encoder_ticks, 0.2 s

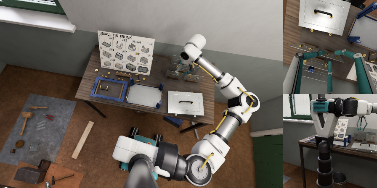R joints 87 33 -80 99 88 -98 -19, 604 -108 180, 0 2 -100, 9 100 2, 39, tips 0 -26 199, 22 13 200, -22 13 200. Torso joints 401. Base. Camera 44 9 1050, 34 11 -93, 29 -96 0
3039,2426,1138,3172,3053,937,1827,39,0,-26,199,22,13,200,-22,13,200,401,0,0,2048

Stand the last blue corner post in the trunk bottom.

3042,2374,1133,3002,3028,943,1808,39,0,-26,199,22,13,200,-22,13,200,401,0,0,2048
